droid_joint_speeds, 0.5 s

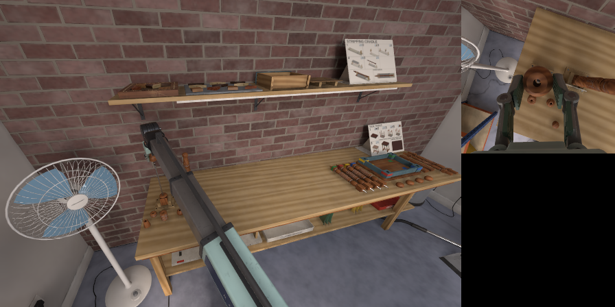R joints -22 105 201 206 0 -75 0, 935 349 370, 46 18 -87, 37 -93 0, 42. Torso joints 598. Base. Camera 42 147 872, 83 -22 -51, -26 -97 0

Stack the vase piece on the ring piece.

[0.01, -0.05, -0.004, -0.004, 0.04, 0.04, 0.00, 0.66, 0.000, 0.000, 0.000, 0.000]
